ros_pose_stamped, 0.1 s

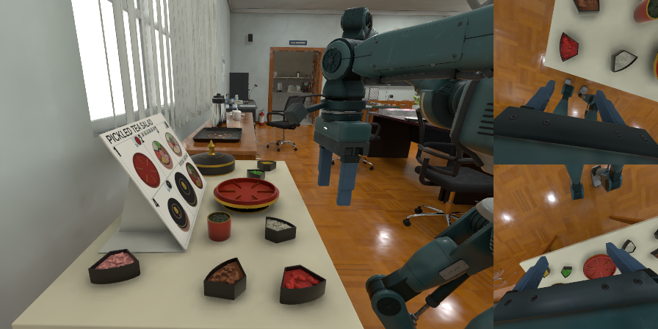R 365 -201 330, 0 0 -100, 0 100 0, 110. L 462 197 188, -1 0 -100, 21 -98 0, 76. Base. Camera 564 635 359, 11 -95 -29, -99 -12 1
right_pose: {position: {x: 0.3649, y: -0.2008, z: 0.3299}, orientation: {x: 0.000, y: 1.000, z: 0.000, w: 0.000}}
right_gripper: {position: 0.1100}
left_pose: {position: {x: 0.4625, y: 0.1969, z: 0.1880}, orientation: {x: -0.995, y: -0.105, z: 0.003, w: 0.002}}
left_gripper: {position: 0.0760}
base: {forward: 0.0000, left: 0.0000, turn_left: 0.000}

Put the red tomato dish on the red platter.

right_pose: {position: {x: 0.3651, y: -0.2007, z: 0.3299}, orientation: {x: 0.000, y: 1.000, z: 0.000, w: 0.000}}
left_pose: {position: {x: 0.4898, y: 0.2195, z: 0.1400}, orientation: {x: -0.988, y: -0.152, z: -0.001, w: 0.000}}
